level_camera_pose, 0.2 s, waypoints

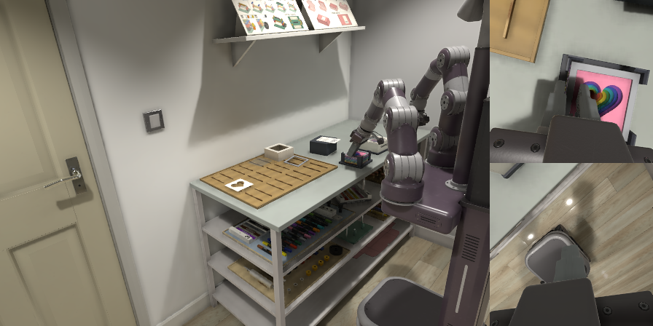R 778 531 1491, -3 99 10, 98 1 21, 0. L 486 578 1482, -31 90 31, 71 0 71, 18. Base. Camera 1445, -3 37 93, 100 8 0
R695633623497599510598501521000 L622644620469590531571500571018 B500500500

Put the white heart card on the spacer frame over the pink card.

L622644620469590531571500571024
